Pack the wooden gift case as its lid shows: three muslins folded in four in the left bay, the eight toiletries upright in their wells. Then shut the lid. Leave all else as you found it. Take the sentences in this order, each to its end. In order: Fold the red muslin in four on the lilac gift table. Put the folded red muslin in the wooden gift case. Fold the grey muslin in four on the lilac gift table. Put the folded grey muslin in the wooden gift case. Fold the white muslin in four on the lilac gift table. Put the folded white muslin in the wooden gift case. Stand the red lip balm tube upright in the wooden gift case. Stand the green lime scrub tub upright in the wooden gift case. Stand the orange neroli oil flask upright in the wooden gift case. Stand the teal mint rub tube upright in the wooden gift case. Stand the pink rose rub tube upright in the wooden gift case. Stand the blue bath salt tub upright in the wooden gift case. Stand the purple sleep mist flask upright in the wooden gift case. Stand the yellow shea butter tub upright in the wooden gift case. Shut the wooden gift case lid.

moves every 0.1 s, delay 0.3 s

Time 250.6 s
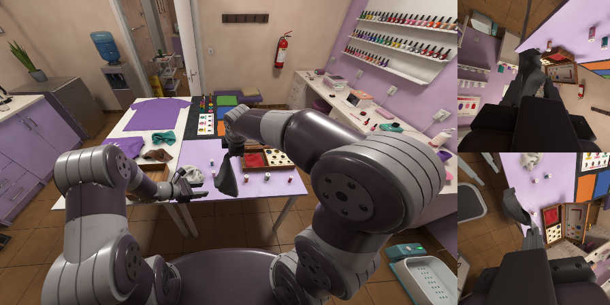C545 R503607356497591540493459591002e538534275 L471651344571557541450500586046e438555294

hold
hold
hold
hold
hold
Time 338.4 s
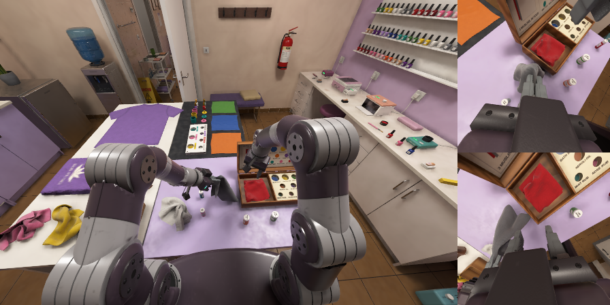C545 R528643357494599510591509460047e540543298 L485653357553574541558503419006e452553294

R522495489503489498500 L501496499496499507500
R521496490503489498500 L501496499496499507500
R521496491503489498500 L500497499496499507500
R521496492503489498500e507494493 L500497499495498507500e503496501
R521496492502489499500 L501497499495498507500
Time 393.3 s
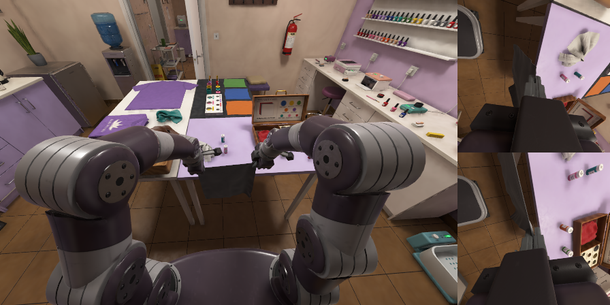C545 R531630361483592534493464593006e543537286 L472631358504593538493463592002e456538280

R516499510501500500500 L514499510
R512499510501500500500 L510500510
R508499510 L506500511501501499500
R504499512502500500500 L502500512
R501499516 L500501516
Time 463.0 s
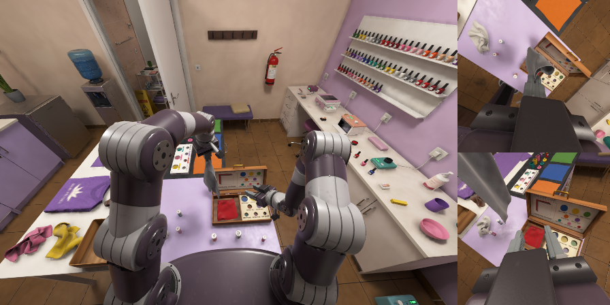C545 R527665350450560563580504560043e557562314 L473630370494598521588495548002e461545297

R521487490495508497500e499478472 L492507498499512501500
R521487489494508497500e496479468 L491507498499512501500
R520487489494508496500e494481467 L491507498499511501500e498501501
R520487490495508496500e493483469 L491506498499511501500e496500506
R520487490495508497500e494486471 L491507499498511501500
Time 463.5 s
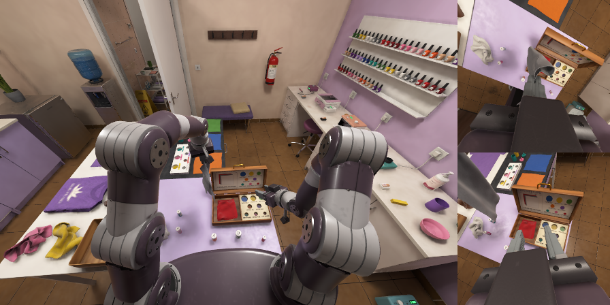C545 R540657344465570563589504545043e558549300 L468634370497598519597498525002e458545298

R519488490495508497500e493488473 L492507499499510501500
R515491493496506498500e494491480 L494505499499508501500
R509494495498503498500e496494488 L496502498499505500500
R504497497499502499500e497497494 L498501498500502500500
Re498499498
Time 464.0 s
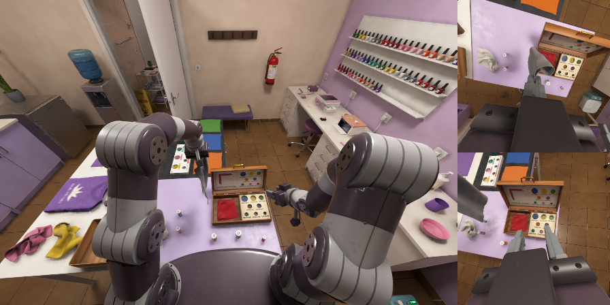C545 R549652341476575561594503533043e555543285 L464638370499598517600500508002e457547301

R500499499
hold
hold
R499502498 L500501499
R499507498e499508499 L500507499e500507501
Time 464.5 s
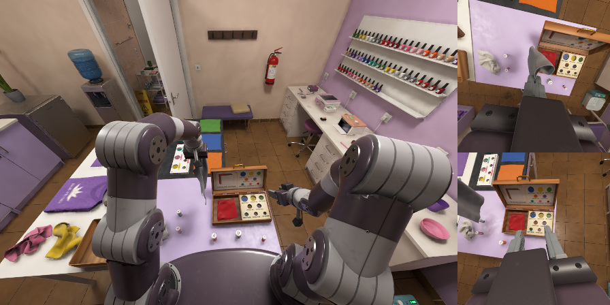C545 R550651340478576561595503531043e554542284 L464638370499598517600500506002e456547301

R500514499e499515498 L499514498e500515500
R500519499e500520499 L499519498e500520500
R499524499e502523504 L500523499e500521502
R499523499e502522504 L500523499e500521502
R500520499e501520501 L500520499e500520500
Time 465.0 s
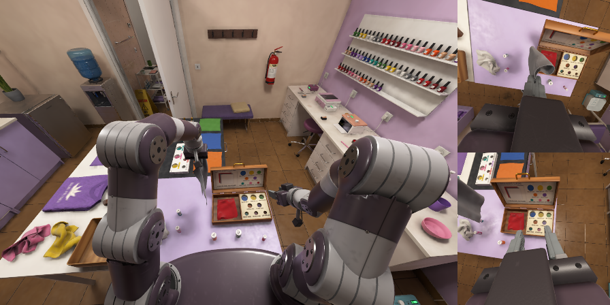C545 R550652340478576561595502531043e554542284 L464639370499598517600500506002e456546301

R500519498e500520499 L499518498e500520500
R499519498e500520499 L499519498e500520500
R499517498e499519499 L499518498e500520500
R500518499e500519499 L500518499e500520500
R500519499e500520500 L500518499e500520500
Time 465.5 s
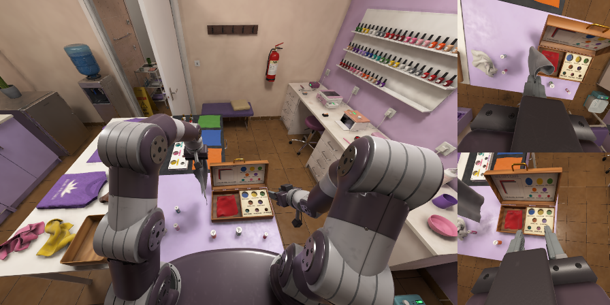C545 R550653340478576561595502531043e555543285 L464640370499598517600500506002e456546301

R499519499e500519500 L500519499e500520500
R499519499e500520500 L499519499e500520500
R500519499e500520500 L499519499e500520500
R500519498e500520500 L499519498e500520500
R499518498e500519500 L500518498e500520500
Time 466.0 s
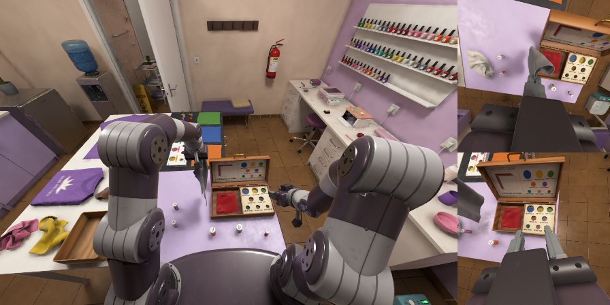C545 R550653340478576561595503531043e555542285 L464640370499598517600500506002e456546301

R499516499e499518498 L500516499e500519500
R500512499e497515495 L500512499e500517498
R500506499e498509496 L499506499e500511498
hold
hold
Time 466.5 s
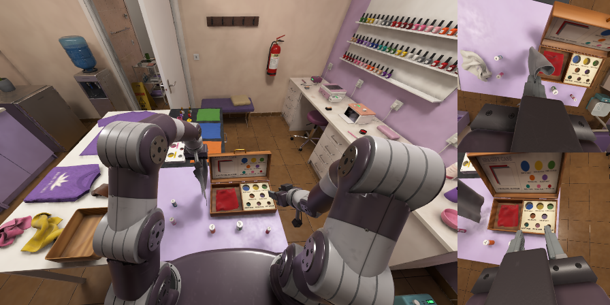C545 R550652340478576561595503531043e554542284 L464638370499598517600500506002e456546301

hold
hold
hold
L500506498
L500513498
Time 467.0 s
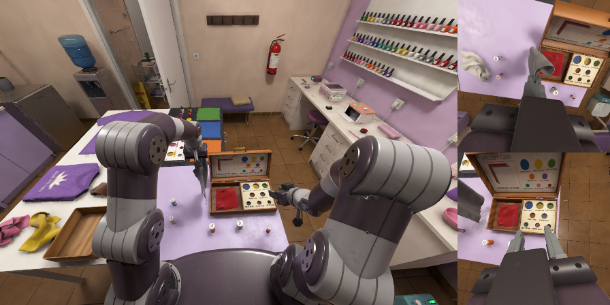C545 R550651340478576561595503531043e554542284 L464638370499598517600500506002e456547301

L500521499
L500527499
L500527499
L500524499
L503518498
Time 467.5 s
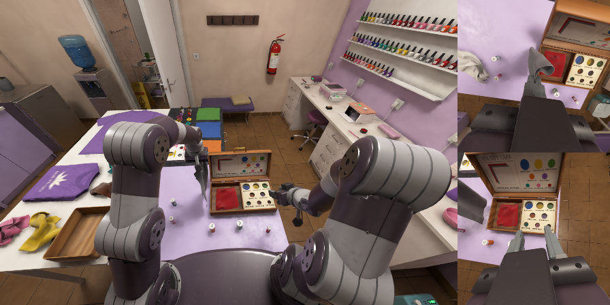C545 R550651340478576561595503531043e554542284 L464649370499599517600500506002e457550305

L506513498
L513509499
L519507500
L522506501
L522505501
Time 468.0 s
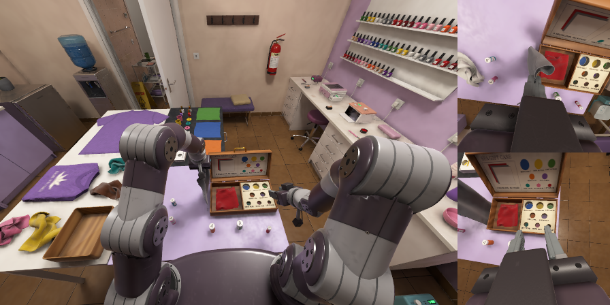C545 R550651340478576561595502531043e554542284 L468658370499599517600500506002e459554309

L521506500
L520506500
L520506500
L520506500
L519506500
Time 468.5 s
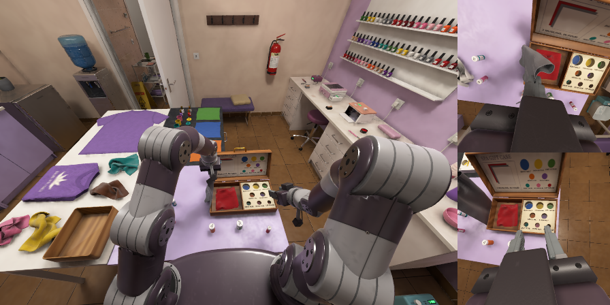C545 R550651340478576561595502531043e554542284 L479661371499599517600500507002e466558311

L518507500
L517508500
L516509500
L515509500
L514510500
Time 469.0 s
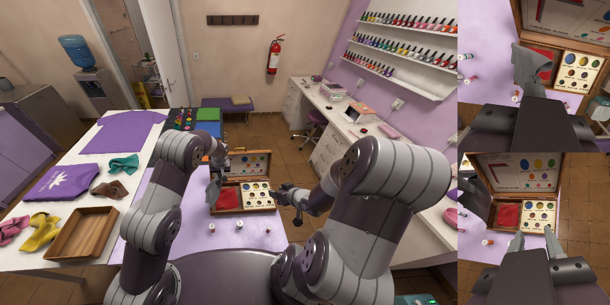C545 R550651340478576561595503531043e554542284 L491666372499599517600500507002e472562313

L514510499
L514511499
L513511500
L511511500
L510511500500500500500
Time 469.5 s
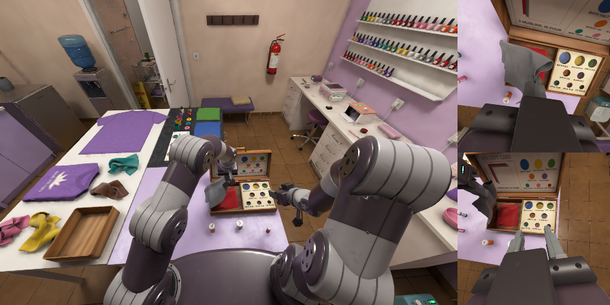C545 R550651340478576561595503531043e554542284 L498671372499599517600500506002e478568316

L509512499499500500500
L508512499
L507511500
L504509499
L502505499
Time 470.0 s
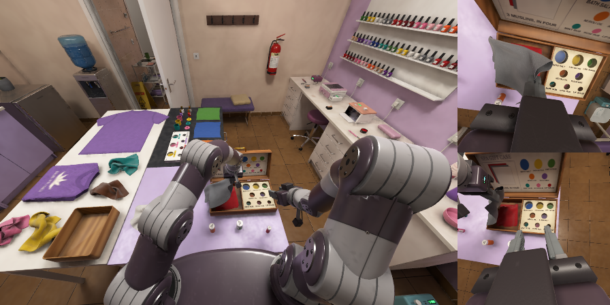C545 R550651340478576561595503531043e554542284 L504678372499599516600500507002e482574318

hold
hold
L499499499
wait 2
L499499497
L499499494
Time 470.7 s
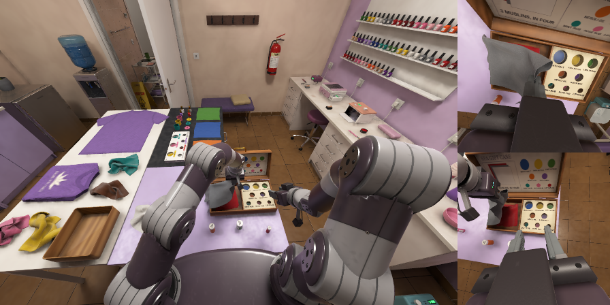C545 R550651340478576561595503531043e554542284 L506681373499599516600500507002e483577319

L498499490
L498500487
L498500485
L498500484
L498500484
